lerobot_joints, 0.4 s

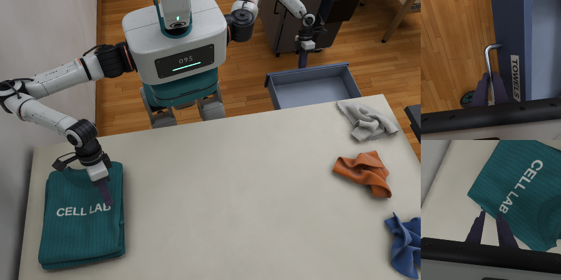R joints 123 78 -110 122 -100 83 120, 460 -381 950, 41 -12 -90, -89 -26 -38, 28. L joints 87 147 -124 97 -61 46 9, 47 604 697, 42 -8 -90, 89 -15 43, 12. Torso joints 280. Base. Camera 830 -144 1871, -44 14 -89, 34 94 -2
{"right_j1.pos": 123.2, "right_j2.pos": 77.9, "right_j3.pos": -110.4, "right_j4.pos": 121.7, "right_j5.pos": -99.8, "right_j6.pos": 83.5, "right_j7.pos": 119.5, "right_grip.pos": 22, "left_j1.pos": 87.1, "left_j2.pos": 146.9, "left_j3.pos": -124.0, "left_j4.pos": 96.7, "left_j5.pos": -60.6, "left_j6.pos": 46.0, "left_j7.pos": 9.4, "left_grip.pos": 9, "t1.pos": 280.2, "forward.pos": 0.0, "left.pos": 0.0, "turn_left.pos": 0.0}

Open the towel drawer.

{"right_j1.pos": 123.6, "right_j2.pos": 77.9, "right_j3.pos": -110.9, "right_j4.pos": 121.8, "right_j5.pos": -99.8, "right_j6.pos": 83.4, "right_j7.pos": 119.6, "right_grip.pos": 22, "left_j1.pos": 85.3, "left_j2.pos": 146.6, "left_j3.pos": -124.8, "left_j4.pos": 95.6, "left_j5.pos": -57.3, "left_j6.pos": 45.1, "left_j7.pos": 6.1, "left_grip.pos": 1, "t1.pos": 280.4, "forward.pos": 0.0, "left.pos": 0.0, "turn_left.pos": 0.0}
